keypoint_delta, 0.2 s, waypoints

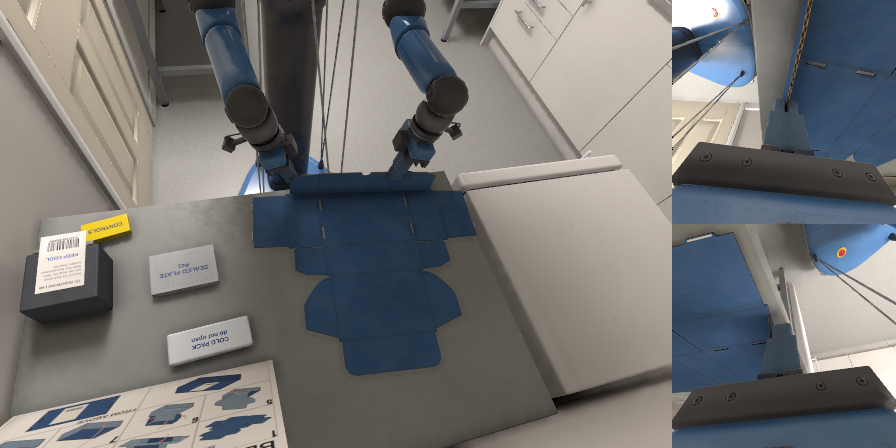R -20 705 550, 37 93 5, -13 0 99, 0. L 226 683 568, -20 98 -6, 13 -4 -99, 2. Base. Camera 756, 10 85 52, 99 -12 0

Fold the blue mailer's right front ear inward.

R511500467501501500501501500 L501501499498501506499500497 B500500500
